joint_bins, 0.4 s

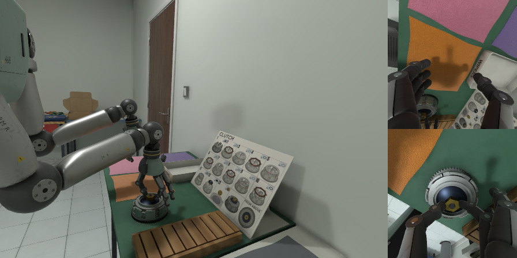R joints 15 -4 -36 89 20 -106 61, 483 -8 71, -1 -2 -100, 71 -70 1, 21, tips 0 -20 144, 23 78 145, 0 18 146, -23 78 145. L joints 4 -6 13 114 -14 -105 -165, 502 277 134, 21 -1 -98, 94 28 20, 86, tips 0 52 145, 23 -50 146, 0 -51 146, -23 -51 147. Torso joints 860. Base. Camera 296 -658 458, 46 86 -19, 89 -46 7

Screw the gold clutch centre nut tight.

129 128 127 127 137 128 142 12 128 128 128 128 128 128 128 128 128 128 128 128 128 128 128 128 128 128 128 174 128 128 128 128 128 128 128 128 128 128 128 128 128 128 128 128
